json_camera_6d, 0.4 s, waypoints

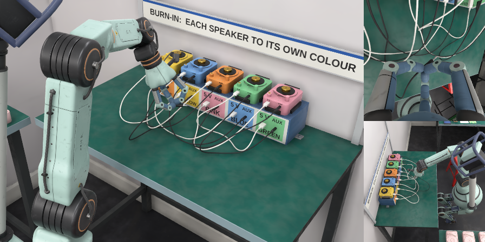R -20 -47 1364, 42 79 45, 34 32 -88, 1, tips 0 -9 132, 7 3 129, -7 6 133. Base. Camera 828, 1 -84 -54
{"arm": {"position": [-0.020, -0.047, 1.364], "rotation": [0.842, -0.523, 0.136, 0.344, 0.325, -0.881], "gripper": 0.001, "thumb": [0.000, -0.009, 0.132], "index": [0.007, 0.003, 0.129], "middle": [-0.007, 0.006, 0.133]}, "base": [0.000, 0.000, 0.000]}

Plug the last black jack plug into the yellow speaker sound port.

{"arm": {"position": [-0.050, -0.098, 1.427], "rotation": [0.583, -0.719, 0.378, 0.691, 0.193, -0.697], "gripper": 0.000, "thumb": [0.000, -0.004, 0.129], "index": [0.004, 0.002, 0.127], "middle": [0.000, 0.000, 0.127]}, "base": [0.000, 0.000, 0.000]}
